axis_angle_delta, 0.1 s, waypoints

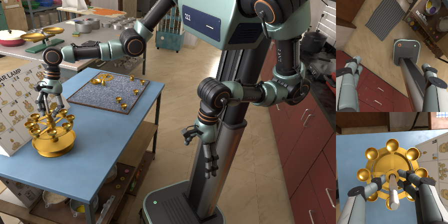R 626 -241 960, 22 22 -95, 75 -66 2, 18, tips 0 -19 145, 12 18 146, -12 13 146. L 204 237 1016, 0 0 -100, -1 -100 0, 126, tips 0 75 145, 12 -74 147, -12 -74 147. Base. Camera 571 646 1526, -41 -73 -55, -90 43 10

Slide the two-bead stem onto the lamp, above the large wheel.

right position: 0.0 0.0 0.1; rotation: -0.12 0.99 -0.11 0.1; gripper: 0.3; thumb: 0.0 0.3 -0.1; index: 0.0 -0.2 -0.1; middle: 0.0 -0.2 -0.1
left position: 0.0 0.0 0.0; rotation: -0.09 0.49 0.87 0.6
base: 0.0 0.0 0.0
